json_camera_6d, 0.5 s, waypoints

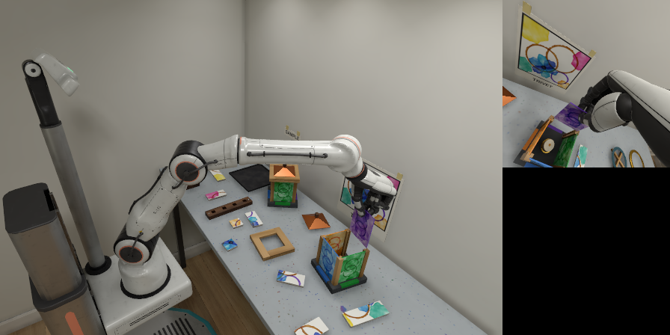R 374 143 1002, 4 85 52, 94 -21 27, 0, tips 21 56 176, 35 76 178, 10 75 178, -14 61 80, -31 59 72. Base. Camera 903, 2 -86 -51
{"arm": {"position": [0.374, 0.143, 1.002], "rotation": [-0.337, -0.478, 0.811, 0.940, -0.212, 0.266], "gripper": 0.000, "thumb": [0.021, 0.056, 0.176], "index": [0.035, 0.076, 0.178], "middle": [0.010, 0.075, 0.178], "ring": [-0.014, 0.061, 0.080], "little": [-0.031, 0.059, 0.072]}, "base": [0.000, 0.000, 0.000]}

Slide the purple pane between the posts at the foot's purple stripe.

{"arm": {"position": [0.374, 0.149, 1.007], "rotation": [-0.351, -0.477, 0.805, 0.935, -0.219, 0.278], "gripper": 0.000, "thumb": [0.023, 0.071, 0.171], "index": [0.033, 0.070, 0.176], "middle": [0.009, 0.068, 0.174], "ring": [-0.015, 0.061, 0.080], "little": [-0.030, 0.059, 0.073]}, "base": [0.000, 0.000, 0.000]}
